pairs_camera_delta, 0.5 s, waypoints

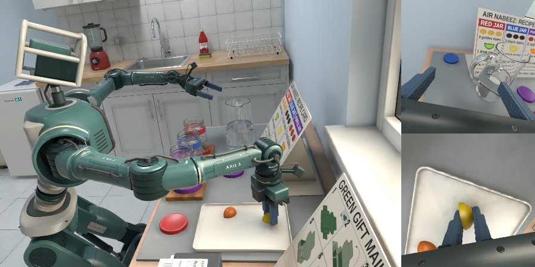R 195 236 918, 13 91 39, 41 31 -86, 18. L 64 -182 1471, 90 37 -24, -39 41 -83, 110. Base. Camera 637, -12 -91 -39

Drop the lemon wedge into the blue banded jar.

R: position x=-45 y=-80 z=+28 rotation rx=+0.5 ry=+3.5 rz=+1.9 grip=-2 | L: position x=+0 y=+0 z=+0 | base forward=+0 left=+0 turn_left=+0.0
